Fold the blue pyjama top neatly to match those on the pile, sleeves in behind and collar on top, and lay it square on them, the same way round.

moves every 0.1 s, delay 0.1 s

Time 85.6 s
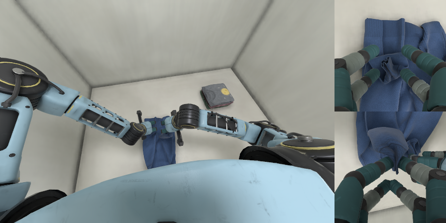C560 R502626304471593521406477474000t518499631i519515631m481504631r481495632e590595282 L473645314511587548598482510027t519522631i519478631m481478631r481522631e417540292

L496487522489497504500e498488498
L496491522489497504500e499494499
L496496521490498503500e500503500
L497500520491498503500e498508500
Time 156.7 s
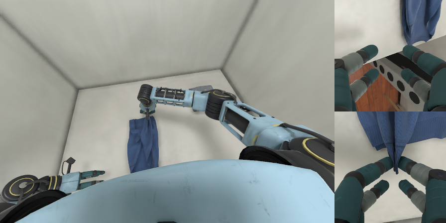C560 R471649342490598519401491491000t518498631i519514631m481520631r481491631e548581307 L424640249560579512577439516030t519523631i519477631m481476631r481524631e420579173

R497512503501495500500
R498507501501495500500
R499501496503495500500
R499495491505495501500
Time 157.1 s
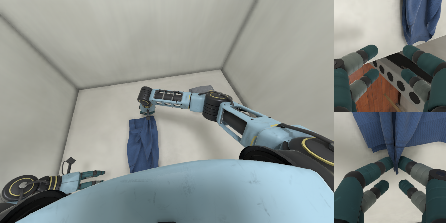C560 R470652342489598519401492486000t518498631i519514631m481520631r481491631e546582307 L424640249560579512577439516030t519523631i519477631m481476631r481524631e420579173

R501491485507495501500
R503488481508496502500
R503489479508496502500
R503491478508497502500
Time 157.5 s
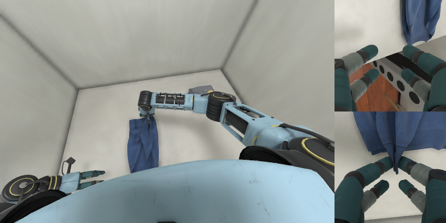C560 R470649338486596526402491480000t518498631i519514631m481520631r481491631e550583307 L424640249560579512577438516030t519523631i519477631m481476631r481524631e420579173

R503495480507498501500
R503497481506499501500
R504500483505500501500e506502499
R504502483505500502500e506502498
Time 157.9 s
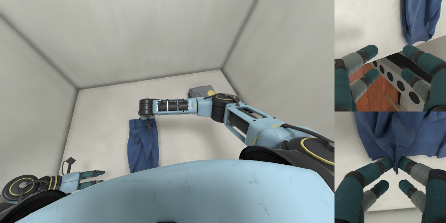C560 R470648331484593534403492477000t518498631i519515631m481520631r481491631e554584306 L424640249560579512577438516030t519523631i519477631m481476631r481524631e420579173

R504504483504500502500
R503505483504499502500
R504506484503499501500
R504507485503500501500
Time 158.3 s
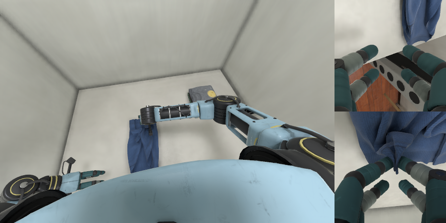C560 R471649326482591538403491476000t518498631i519515631m481520631r481491631e556585305 L424640249560579512577438516030t519523631i519477631m481476631r481524631e420579173

R503507487
R503506490
R502505492501500501500
R502503495
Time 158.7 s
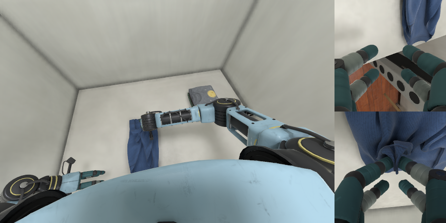C560 R472652322481590540403491476000t518498631i519515631m481520631r481491631e557587304 L424640249560579512577439516030t519523631i519477631m481476631r481524631e420579173

hold
hold
hold
Rt500518488i500468481m500493500
Rt500491498i500507499m500490499
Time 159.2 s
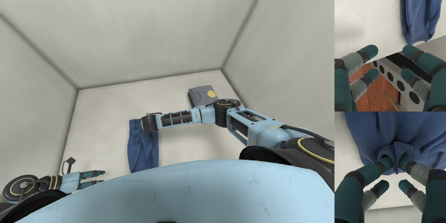C560 R472652321481589541403490476000t518498631i519515631m481519631r481491631e557588303 L424640249560579512577439516030t519523631i519477631m481476631r481524631e420579173

Rt500486499i500511500m500491500
Rt500484501i500512501
R501500499t500481501i500509501
hold
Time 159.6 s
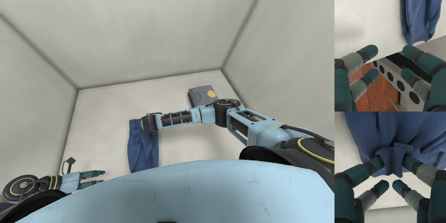C560 R472652321481589541403490476024t518484631i519524631m481510631r481491631e557588303 L424640249560579512577439516030t519523631i519477631m481476631r481524631e420579173

hold
hold
Ri500501500
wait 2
R501500500499500500500
R501500500498500499500
